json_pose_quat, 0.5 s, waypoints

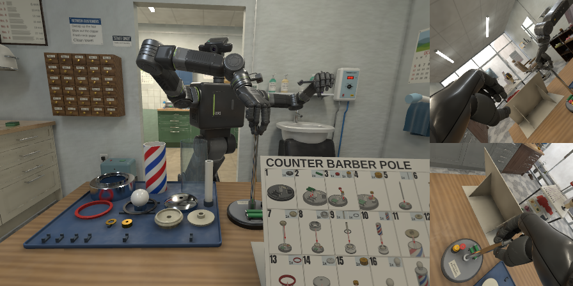R 553 -162 295, -1 0 -100, 99 12 -1, 5, tips 14 36 124, 24 57 125, 6 57 125, -10 41 63, -21 40 58. L 442 268 426, 48 -51 -71, -39 60 -69, 16, tips 15 -31 124, 21 -62 125, 4 -62 126, -12 -62 122, -28 -65 109. Base. Camera 1067 -584 397, -86 46 -22, 47 88 2
{"right": {"position": [0.553, -0.162, 0.295], "rotation": [0.003, -0.663, -0.749, 0.001], "gripper": 0.005, "thumb": [0.014, 0.036, 0.124], "index": [0.024, 0.057, 0.125], "middle": [0.006, 0.057, 0.125], "ring": [-0.010, 0.041, 0.063], "little": [-0.021, 0.040, 0.058]}, "left": {"position": [0.442, 0.268, 0.426], "rotation": [0.162, -0.287, 0.880, -0.342], "gripper": 0.016, "thumb": [0.015, -0.031, 0.124], "index": [0.021, -0.062, 0.125], "middle": [0.004, -0.062, 0.126], "ring": [-0.012, -0.062, 0.122], "little": [-0.028, -0.065, 0.109]}, "base": [0.000, 0.000, 0.000]}

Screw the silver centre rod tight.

{"right": {"position": [0.554, -0.161, 0.295], "rotation": [0.001, -0.954, -0.300, 0.004], "gripper": 0.000, "thumb": [0.016, 0.051, 0.119], "index": [0.023, 0.050, 0.123], "middle": [0.006, 0.050, 0.122], "ring": [-0.010, 0.041, 0.059], "little": [-0.021, 0.040, 0.054]}, "left": {"position": [0.443, 0.269, 0.426], "rotation": [0.161, -0.287, 0.880, -0.341], "thumb": [0.015, -0.032, 0.124], "index": [0.021, -0.064, 0.126], "middle": [0.004, -0.063, 0.126]}}
